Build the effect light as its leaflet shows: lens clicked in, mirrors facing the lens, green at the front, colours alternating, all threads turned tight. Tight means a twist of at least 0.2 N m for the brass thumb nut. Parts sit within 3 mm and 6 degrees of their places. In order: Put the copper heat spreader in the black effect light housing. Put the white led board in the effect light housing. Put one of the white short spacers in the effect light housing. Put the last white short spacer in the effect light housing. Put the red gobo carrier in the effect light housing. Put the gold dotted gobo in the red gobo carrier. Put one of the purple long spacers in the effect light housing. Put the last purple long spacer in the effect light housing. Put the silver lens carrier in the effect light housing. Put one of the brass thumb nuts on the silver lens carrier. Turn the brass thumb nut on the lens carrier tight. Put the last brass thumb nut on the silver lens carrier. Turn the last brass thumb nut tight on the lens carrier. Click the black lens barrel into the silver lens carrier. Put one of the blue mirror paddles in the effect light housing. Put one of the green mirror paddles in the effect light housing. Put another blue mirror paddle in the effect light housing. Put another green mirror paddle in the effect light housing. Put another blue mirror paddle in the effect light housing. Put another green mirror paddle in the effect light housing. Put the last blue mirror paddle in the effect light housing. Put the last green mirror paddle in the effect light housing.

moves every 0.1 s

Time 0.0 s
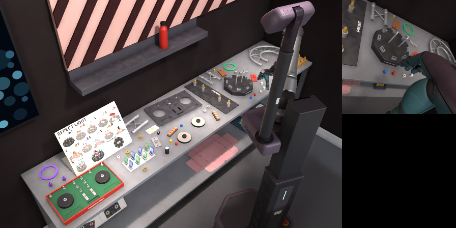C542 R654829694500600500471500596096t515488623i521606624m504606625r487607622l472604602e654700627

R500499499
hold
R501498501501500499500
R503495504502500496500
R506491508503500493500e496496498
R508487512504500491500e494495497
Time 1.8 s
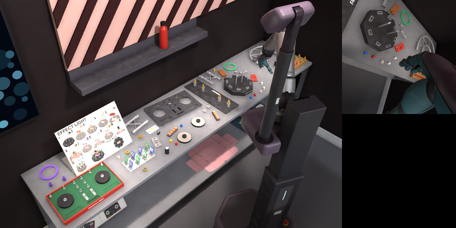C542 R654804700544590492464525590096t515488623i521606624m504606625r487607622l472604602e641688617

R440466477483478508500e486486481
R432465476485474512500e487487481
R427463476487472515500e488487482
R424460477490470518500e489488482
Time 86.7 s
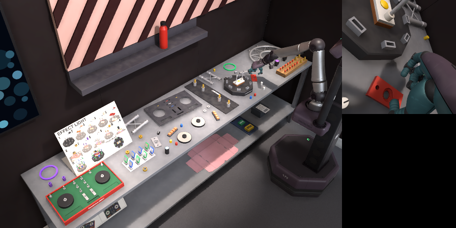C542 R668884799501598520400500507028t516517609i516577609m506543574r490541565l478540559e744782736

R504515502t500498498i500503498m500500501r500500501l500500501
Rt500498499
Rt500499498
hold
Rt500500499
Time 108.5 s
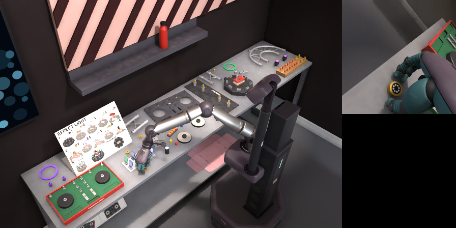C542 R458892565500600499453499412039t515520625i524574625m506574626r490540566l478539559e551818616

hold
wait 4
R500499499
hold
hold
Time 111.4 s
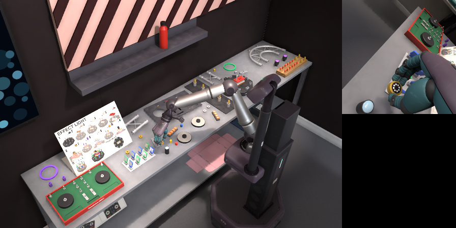C542 R486863598499600499433498426021t515529624i524565625m506565626r490542556l478541551e584788629

R560482569500515500500r500502499
R560484570500515499500
R560485570500515499500
R560486569500515499500
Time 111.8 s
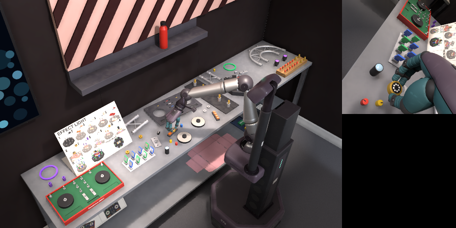C542 R504859620499600499421498438021t515529624i524565625m506565626r490543556l478541551e604779628

R560487570500515500500
R560488569500515499500
R560488570500515499500
R560489570500515499500
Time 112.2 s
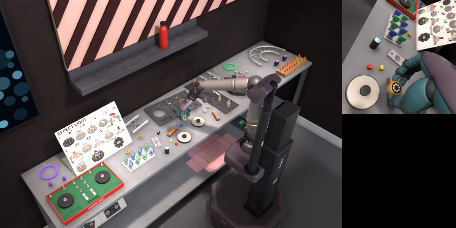C542 R522855642499600499412499452021t515529624i524565625m506565626r490543556l478541551e618775620

R561490570500515500500
R561491570500515500500
R561491570500515500500
R560491570500516499500
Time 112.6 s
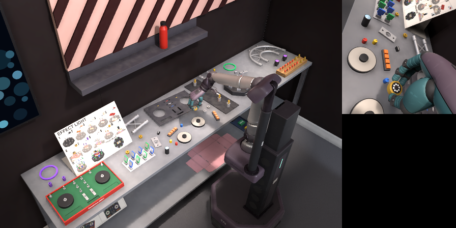C542 R541852664498600499406498467021t515529624i524565625m506565626r490543556l478541551e623774615

R560492570501516499500
R561494570501516499500
R561495570500515500500
R561495570500515500500
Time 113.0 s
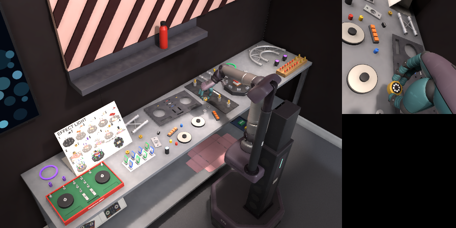C542 R559850686498600500401498483021t515529624i524565625m506565626r490543556l478541551e624775618

R561495570500515500500
R561496570500515499500
R561497570500516499500
R561498570500516499500
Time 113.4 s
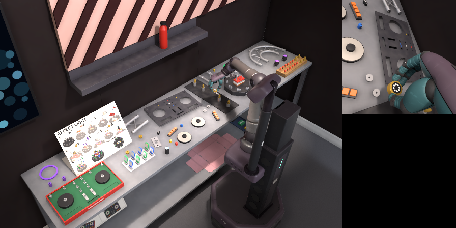C542 R578849708499600499400499500021t515529624i524565625m506565626r490543556l478541551e625777627

R561498570501516500500
R560499569501515500500
R560500569501515500500
R560501569500515500500
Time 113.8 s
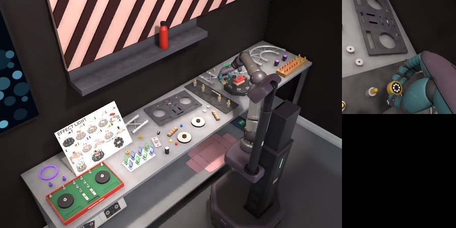C542 R596849730499600500401499517021t515529624i524565625m506565626r490543556l478541551e628781641

R560502570500516500500
R561504570500516500500
R560506569501516500500
R560509568501515499500
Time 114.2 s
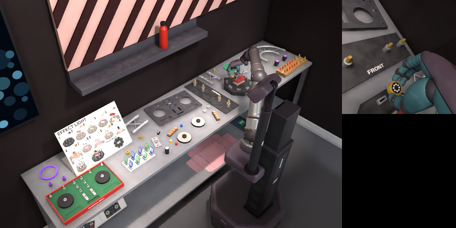C542 R615850753498600500406499533021t515529624i524565625m506565626r490543556l478541551e633791658

R558514566501515499500
R548528555501512500500
R536542541501510500500
R521547524
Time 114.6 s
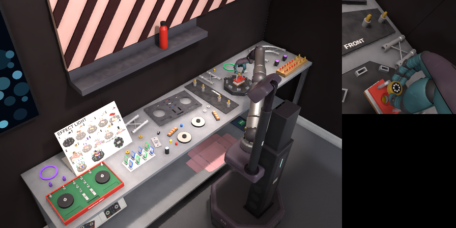C542 R630859770499600500411499545021t515529624i524565625m506565626r490543556l478541551e640807673

R510542511
R503529503
R501515500t499511497l500501500
hold
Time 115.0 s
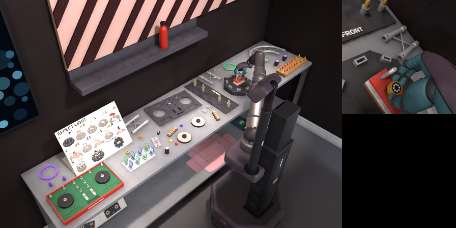C542 R631869772499600500411499547021t515529624i524565625m506565626r490543556l478542551e641811676

hold
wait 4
R499499498
hold
hold
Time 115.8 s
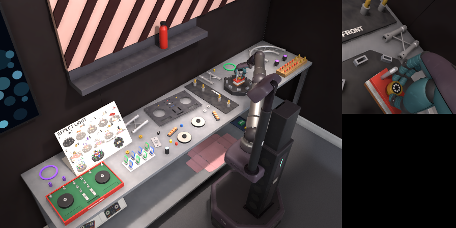C542 R631869772499600501412499547021t514529624i523565625m506565626r490543556l478542551e641810675

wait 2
R500500498500500501500
R501501498499500502500
R501503498
R501504499
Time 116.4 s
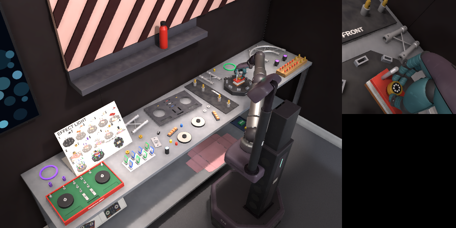C542 R631869771498600500412498547021t514529624i523565625m506565626r490543556l478542551e642811676

R500504499
R500503499
R500502499
hold
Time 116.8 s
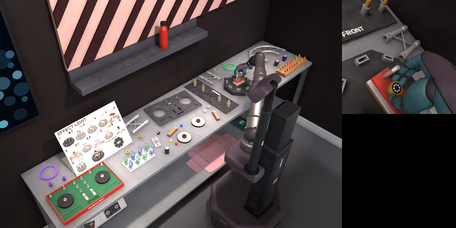C542 R631871771497600500412498547021t514529624i523565625m506565626r490543556l478542551e642811676

Rt501511498m499493498
hold
hold
Rt501506499i500497500m500497499
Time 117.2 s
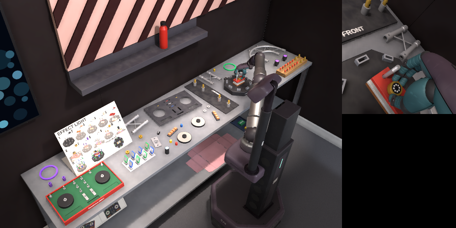C542 R631871771497600500412498547021t514529625i523565625m506565626r490543556l478542551e642811676

Rt500500499i501500500m501500500
Rt500498500i500502500m501502500
R500498498t500496500i499504500m500504500
R500488498t500493500i499508500m500508500r500499502l500499501
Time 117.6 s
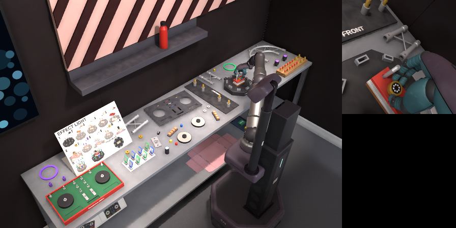C542 R631871771497600500412498547025t515527625i524567626m506567626r490543556l478542551e642811676

R499474498t500492500i500505500m500508500r500496504l501498505
R494457494t500496500m500504500r500499505l500499503
R486447486501499500500r500499503l501498505
R468454471500498500500r500501504l500500503
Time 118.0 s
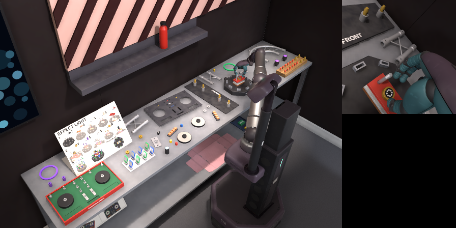C542 R630861770497600500411498546037t514520625i524572626m506573626r490541560l478540555e641809674

R452468457500497500500r500500504
R439485447500496500500m500499500l500500502e469448450
R434496442500496499500r500500502
R432503440500496499500r500500502
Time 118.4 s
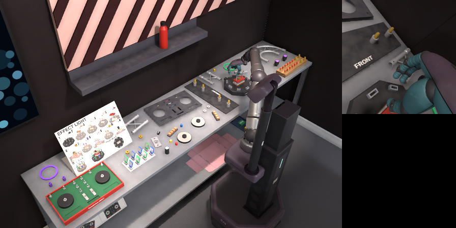C542 R613853756497600500410498543037t514521625i524572626m506573626r490541564l478540558e633793660

R432508439500496500500r500499501l501500501
R432511439500496500500r500499501
R432514439500496500500
R433517440500496500500l500499501
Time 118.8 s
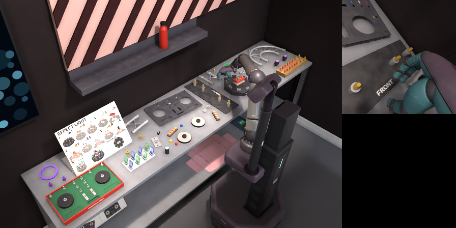C542 R592857738498600500408498540037t514521625i524572626m506572626r490540566l479540559e626783645

R434520441500496500500
R437524444500496500500
R442527448500496500500
R454528458
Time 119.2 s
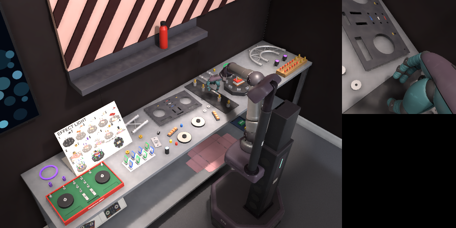C542 R572864720498600500407498536037t514521625i524572626m506572626r490540566l478539560e622779636

R468526470500498500500
R482518482
R492510491
hold
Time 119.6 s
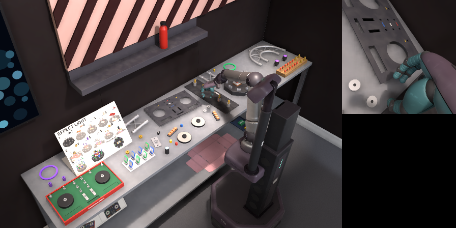C542 R563871713498600500406499534037t514521625i524572626m506572626r490540566l478539560e621779634

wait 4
R501500500
hold
R501500501
hold
R501499500
hold
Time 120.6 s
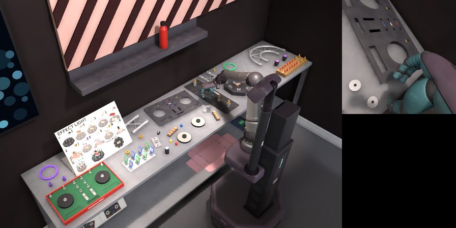C542 R563871713498600500406498534037t514521625i524572626m506572626r490540566l478539560e620779635

hold
B500502500
B500505500
B500511500
B500517500
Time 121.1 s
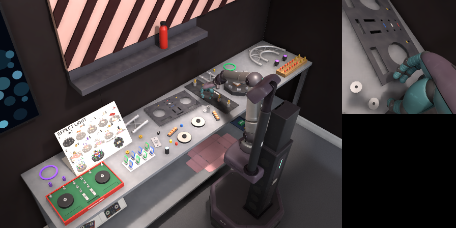C542 R562871712498600500406498534037t514521625i524572626m506572626r490540566l478539560e619779633

B501523500
B501528500
B501533500
B501538500
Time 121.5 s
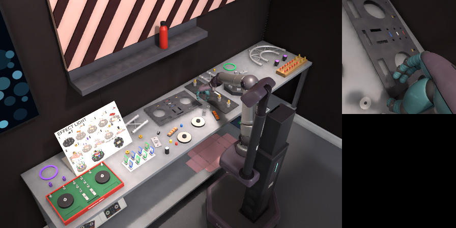C542 R553871704498600500406498534037t514521625i524572626m506572626r490540566l478539560e610779626

B501543500
B501547500
B501551499
B501556499
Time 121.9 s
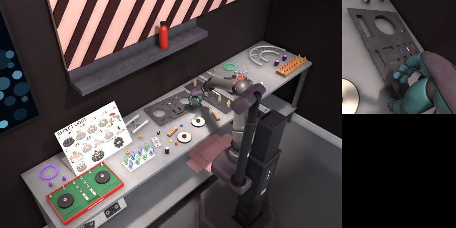C542 R538871691498600500406498534037t514521625i524572626m506572626r490540566l478539560e595779613

B501560500
B501563500
B501566500
B502569500
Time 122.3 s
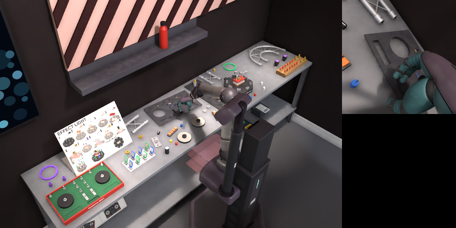C542 R518871673498600500406498534037t514521625i524572626m506572626r490540566l478539560e576779595

B502571500
B502572499
B501574499
B501575500
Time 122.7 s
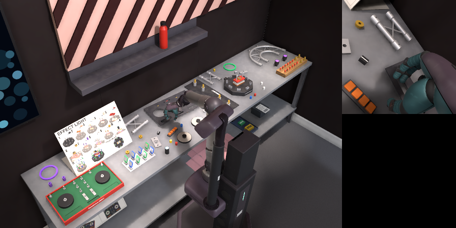C542 R495871653498600500406498534037t514521625i524572626m506572626r490540566l478539560e552779574

B502576500
B502575500
B502575499
B501574500
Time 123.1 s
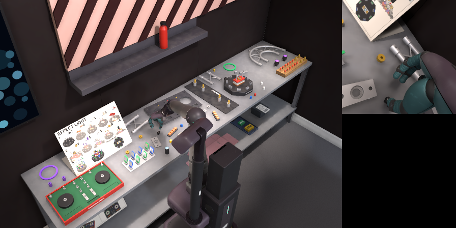C542 R471871632498600500406498534037t514521625i524572626m506572626r490540566l478539560e528779553

B501573500
B502571500
B502569499
B502567499
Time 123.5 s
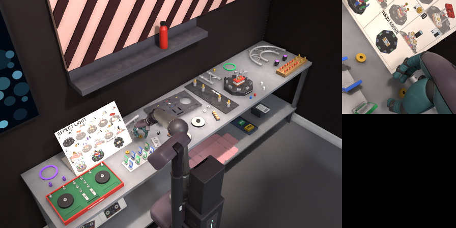C542 R448871612498600500406498534037t514521625i524572626m506572626r490540566l478539560e505779533

B501564500
B501561500
B501557500
B501553500
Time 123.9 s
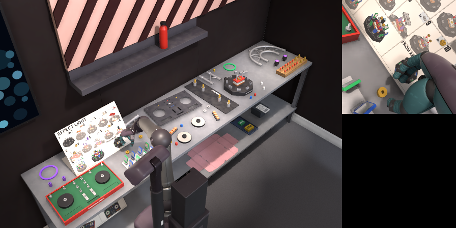C542 R428871594498600500406498535037t514521625i524572626m506572626r490540566l478539560e485779516

B501548500
B501544499
B501539499
B501534500
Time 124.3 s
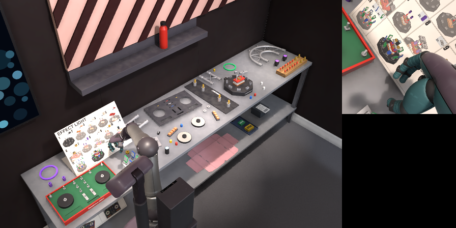C542 R414871582498600500406498535037t514521625i524572626m506572626r490540566l478539560e471779503

B501529500
B500524500
B500518500
B500512500
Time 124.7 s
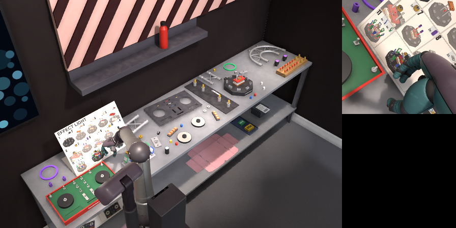C542 R406871574498600500406498535037t514521625i524572626m506572626r490540566l478539560e463779496

B500506500
hold
hold
R491492495
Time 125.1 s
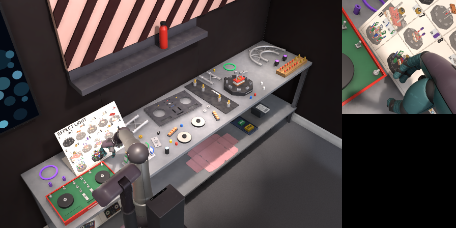C542 R405871574498600500406498535037t514521625i524572626m506572626r490540566l478539560e462779495

R478485489500499500500
R458481480500498500500
R441483472500497500500
R427487466500497500500
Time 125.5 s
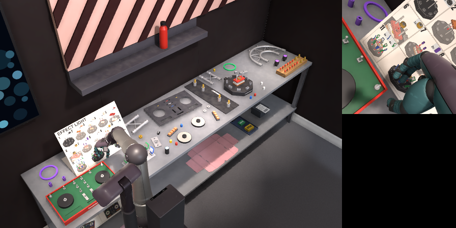C542 R395867569498600500406499533037t514521625i524572626m506572626r490540566l478539560e460778492

R420491462500496500500
R417496461501496500500
R417500461501496500500
R416502461501496500500
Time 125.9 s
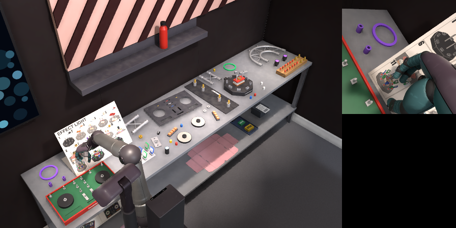C542 R369865558499600500404499529037t514521625i524572626m506572626r490540566l478539560e452779493

R416504461
R416508460500497501500
R417511461500496501500
R421516462500496501500
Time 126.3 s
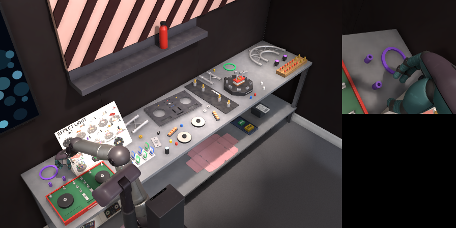C542 R343867546499600500403499526037t514521625i524572626m506572626r490540566l478539560e438784495

R427520465
R445525473501498501500
R464527482
R482520491
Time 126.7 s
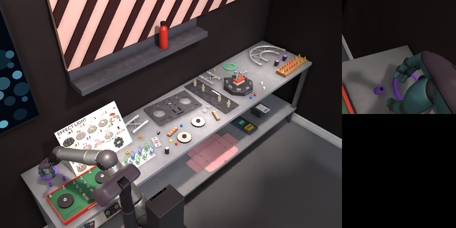C542 R323875536499600500403499523037t514521625i524572626m506572626r490540566l478539560e425791495

hold
R498504498500499500500
hold
hold
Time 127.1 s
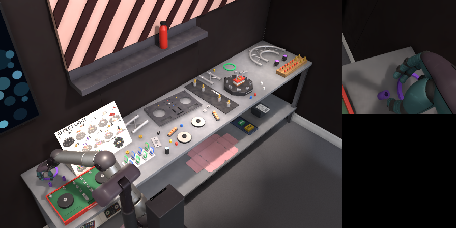C542 R321878535499600500403499522037t514521625i524572626m506572626r490540566l478539560e423792496

hold
R503507500t501502500i500499500m500498500
R504515500t501506499i500497499m500496499r500500499l501500499
R504524501t500501500i500499500m500499500r500500501l501500500
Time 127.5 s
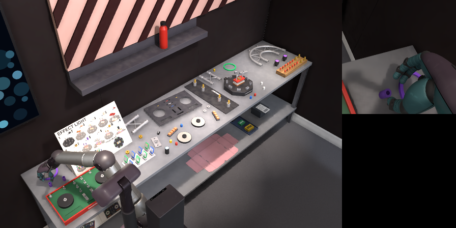C542 R321880535499600500402499522031t515524624i524570625m506570625r490540565l479539559e422793496

R504528501t500501500i500499500
R503529500t500499500m500501500r500500501
R502525500
R502516500
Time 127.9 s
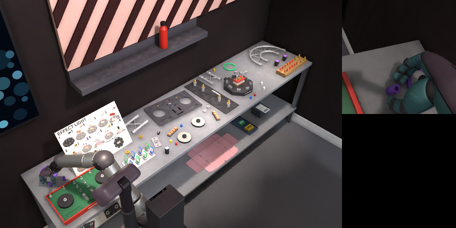C542 R322889535499600500402499522032t515523624i524570625m506571625r490540566l479539560e421795499

hold
hold
R501500500
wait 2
Rt500505500i500494500m500494500
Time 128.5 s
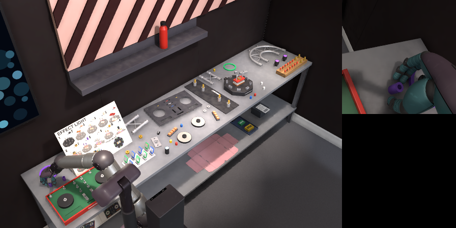C542 R322891536499600500402499522032t515523624i524570625m506571625r490540566l479539560e420796499

R501499500500501501500t500512500i500488500m500488500
Ri500488500m500488500
Rt500506500i500494500m500494500
R501499500500500500500t500499500
